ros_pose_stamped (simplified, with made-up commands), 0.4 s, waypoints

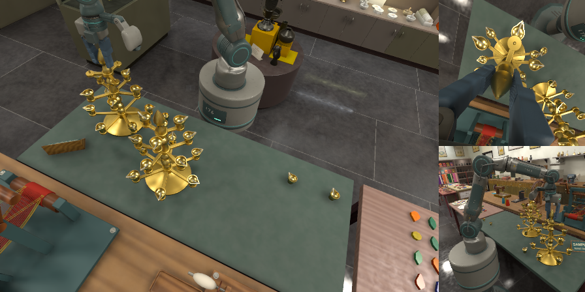R 480 -280 326, 0 0 -100, -28 96 0, 32. Base. Camera 921 423 878, -53 -25 -81, -54 84 9
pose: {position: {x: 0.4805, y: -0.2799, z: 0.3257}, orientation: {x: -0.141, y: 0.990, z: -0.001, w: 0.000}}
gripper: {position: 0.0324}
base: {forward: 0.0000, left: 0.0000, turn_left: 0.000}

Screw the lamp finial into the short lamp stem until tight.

pose: {position: {x: 0.4951, y: -0.2830, z: 0.3251}, orientation: {x: 0.342, y: 0.940, z: 0.004, w: -0.002}}
gripper: {position: 0.0229}
base: {forward: 0.0000, left: 0.0001, turn_left: 0.000}
